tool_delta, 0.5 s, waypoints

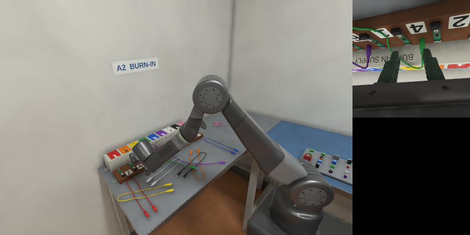R -227 523 702, -30 68 67, -89 6 -46, 37. Base. Camera 1406, -3 39 92, 100 7 0

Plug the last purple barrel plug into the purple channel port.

R550376458513545451500 B500500500
